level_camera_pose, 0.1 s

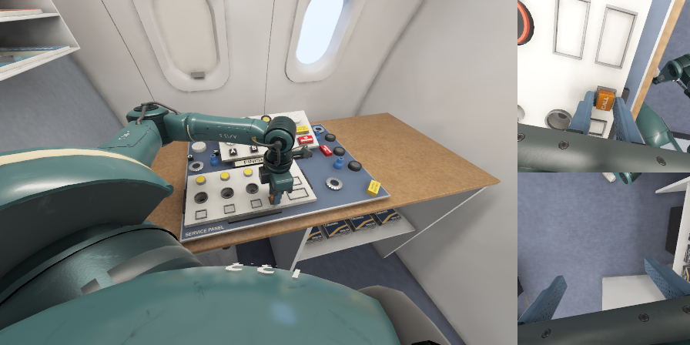R 482 271 -164, 1 100 1, -37 0 93, 110. L 47 409 312, 0 100 0, 23 0 -97, 28. Base. Head 36 45. Camera 473, 0 71 71, 100 0 0
R620568209501600501463500593110 L512602328500600500523500403028 B500500500 E500500

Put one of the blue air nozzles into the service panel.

L512601328
